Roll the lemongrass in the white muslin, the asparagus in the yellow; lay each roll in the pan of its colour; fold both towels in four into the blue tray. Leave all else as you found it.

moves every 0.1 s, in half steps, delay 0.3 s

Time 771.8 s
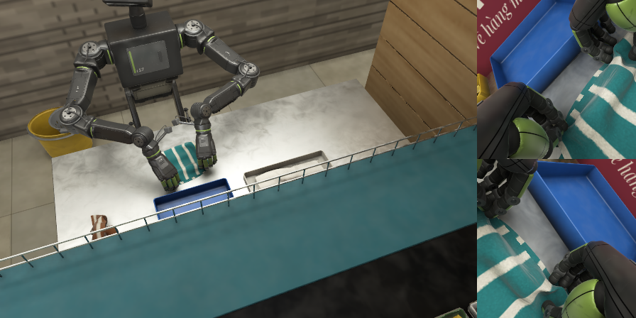C550 R421820493497600504570505429018t516534621i521565624m504568624r488568621l473570610e333770533 L453817511500600499491501600000t516447619i523444625m503444625r487449622l472447610e501773595

R494506508503500504500t501511496i500489497m500495499r500495500l500495500
R492508507m501495499r500496500l500496500
R493510505t501513495i499487497m501494499r500496500l500496500
R492510507504500502500
R492510507t501514494i499486496m500494499r500498500l500498500
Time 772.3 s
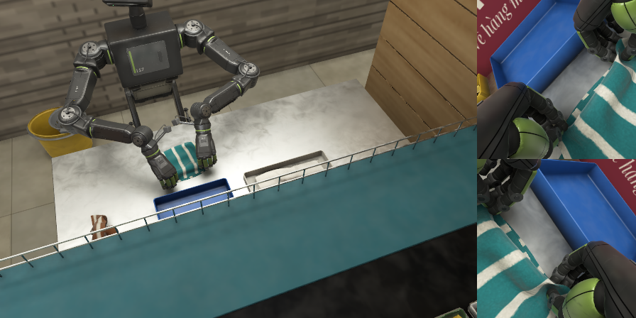C550 R420820494496600505570506429001t518545619i521560623m504561623r488560621l473562610e332770533 L453817511500600499491501600000t516447619i523444625m503444625r487449622l472447610e501773595

R490512506503502504500t501516493i500485495m500493498r500497500l500497500
R490512506i500484494
R489510508503500504500t501517492m500493497r500498500
R491510509l500499500
R492510507r500499500
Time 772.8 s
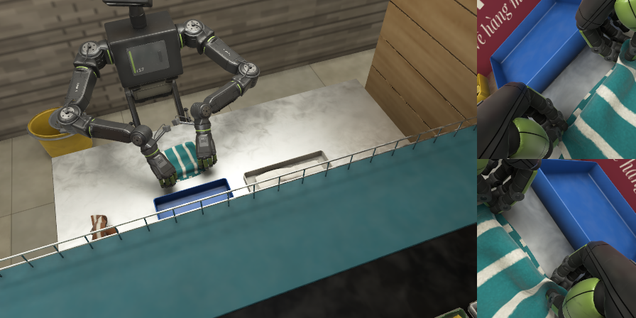C550 R420820495496600505570507429000t517544620i520560625m504559624r488556622l473558610e331770533 L453817511500600499491501600000t516447619i523444625m503444625r487449622l472447610e501773595

R493510505i500483494
Rt501518492
Rm501492497l500499500
Rr500499500
Rt501519491i498483494l500498500
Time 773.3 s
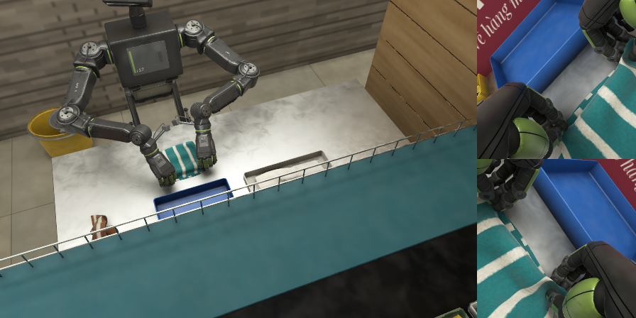C550 R419820496495600506570507429000t518544620i521559625m504559624r488554622l473557610e330770533 L453817511500600499491501600000t516447619i523444625m503444625r487449622l472447610e501773595

Rr500499500
Ri498482494m500491497r500499500
R494508503i499482493 L499498502502500501500
R493504505501500503500t501521490r500499500 L498496504
R492498507499500502500i499481493m500492496r500499500l500499500 L498492504
R491490509497500501500m500491496r500499500 L497490505500502500500
R491480513496500498500r500499500 L494484511
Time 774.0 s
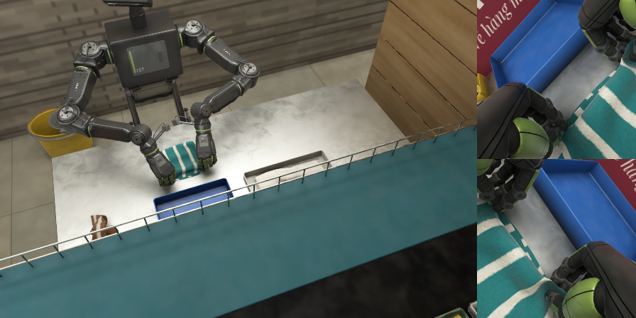C550 R419820496495600506570508429000t518543621i520559626m504557625r488553622l473555610e330770533 L453817511500600499491501600000t516447619i523444625m503444625r487449622l472447610e501773595

R492472516495500497500t502522489r500499500l500499499 L491480518
R490470520496500495500i501480492r500499500 L489474521
R488470523496500495500r500499500l500499500 L490474524498500499500
R485472524496500495500 L490472524
R488472523t502523489m501491496 L488474523497500501500
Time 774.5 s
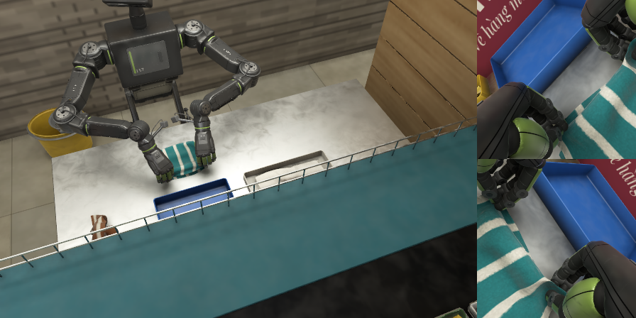C550 R417817498496600503570505429000t517543622i519559626m504556625r488551622l473553609e327769533 L452814513500600500492500600000t516447619i523444625m503444625r487449622l472447610e501771596

R489474521497500496500 L489476521497500501500
R490474520497500496500 L491478518
R490480515496500498500 L493482514498500499500
R494486511498500499500 L494486512
R496492507r500499500
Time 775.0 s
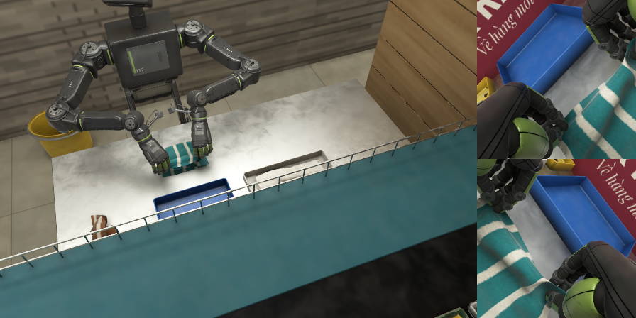C550 R414810504500600500570500429000t517544622i520559626m504556625r488551622l473552609e321766534 L449808519500600498492502600000t516447619i523444625m503444625r487449622l472447610e503769597

hold
hold
L499496502
L499498502
R502502501 L501502498
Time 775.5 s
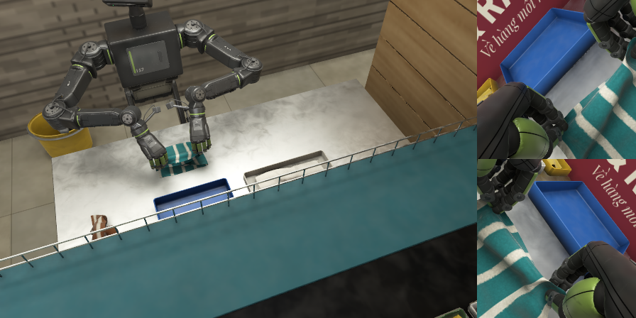C550 R413807506501600498570498429000t517544622i520559626m504556625r488550622l473552609e319765534 L448805521500600497492503600000t516447619i523444625m503444625r487449622l472447610e504768598

R504508497 L503508495
R505514494502502501500 L505512491
R505518491 L506518488502502501500
R506520492502502501500 L508520484
R506520492501502503500 L507520486503502499500
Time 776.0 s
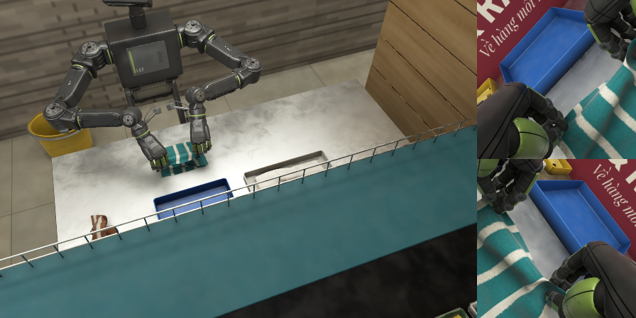C550 R414809505501600499570499428000t517544622i520559626m504556625r488550622l473552609e320766534 L448807520500600497492503600000t516447619i523444625m503444625r487449622l472447610e504769597

R506520492501502503500 L507520486
R505520491502502501500 L507520486
R506520492502502501500 L506520485500502500500
R506520492502502501500 L506518485
R503516495 L506514488502502501500
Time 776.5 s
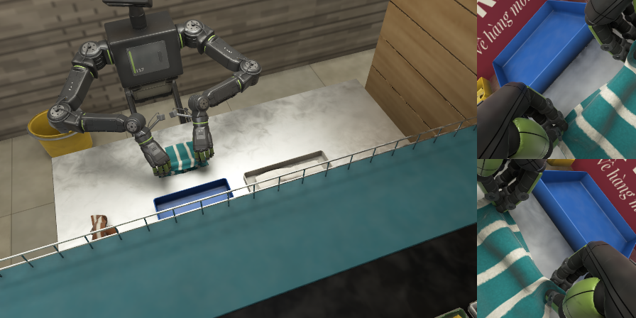C550 R415815502499600501569501427000t517544622i520559626m504556625r488550622l473552609e323769534 L451813515500600499494501600000t516447619i523444625m503444625r487449622l472447610e502771596

R502510496502502501500 L504508493
L501502498
hold
R499498502
hold
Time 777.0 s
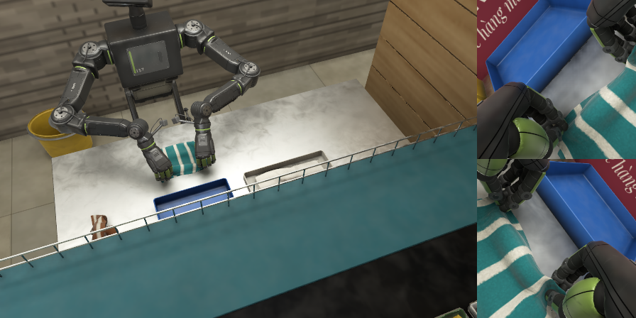C550 R416819500498600503568503426000t517544622i520559626m504556625r488550622l473552609e325770534 L452817512500600500495500600000t516447619i523444625m503444625r487449622l472447610e501772596

hold
R500498500t500516493i500484494m500493497r500502500l499502500
R501498498t499500500i501495498m500501499r500508500l499508500
R504496497t498489502i501502499m500505500l500507500
R505496496499498502500t497487502i501503499m500505499r500510500l500507500
R505496494t498484502i500508500m500508500r500509500l500507500
R505494494t499492501i500506500m500505500r500508500l500508500
R506490492t500495500i500505500m500505500r500506500l500507500
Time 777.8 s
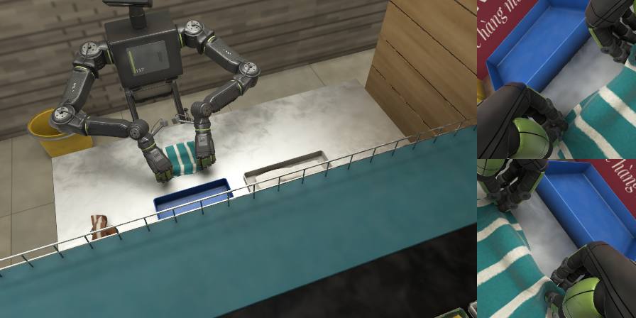C550 R417819500498600503567503426003t517541623i521558625m504559625r488556621l472559609e326770534 L452817512500600500495500600000t516447619i523444625m503444625r487449622l472447610e501772596

R506488492500500500500t500497500i500504500m500504500r500505500l500506500 L499498502
R506488492
R506490492t500498500i500502500m500502500r500503500l500503500
R503492495
R502492496i500501500m500501500
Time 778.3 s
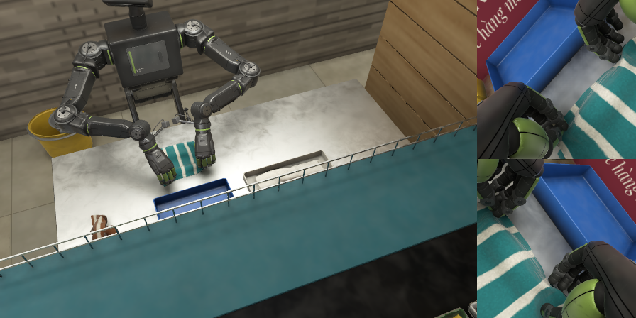C550 R418817497497600503568504427027t515526624i521567625m504567625r488568621l472569609e328769533 L452817512500600500495500600000t516447619i523444625m503444625r487449622l472447610e501772596

hold
L499498502
hold
hold
R496498503503500504500t500499500
